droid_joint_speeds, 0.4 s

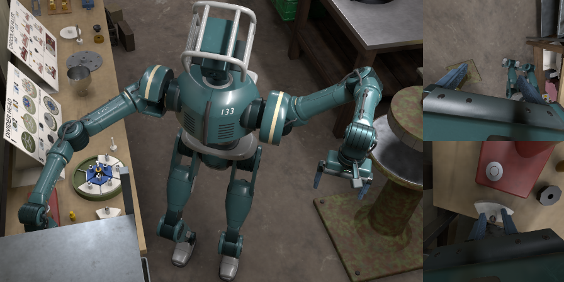R joints 76 41 -79 48 -100 84 123, 591 -404 39, 0 -1 -100, -89 45 -1, 33. L joints 2 134 9 88 135 -100 5, 354 434 414, 0 0 -100, 0 -100 0, 110. Torso joints 380. Base. Camera 1212 272 1426, -66 -16 -73, -28 96 4

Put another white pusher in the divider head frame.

[0.00, 0.00, 0.00, 0.01, 0.00, 0.00, 0.00, 1.00, 0.00, 0.00, 0.00, 0.00, 0.00, 0.00, 0.00, 0.00, 0.000, 0.000, 0.000, 0.000]
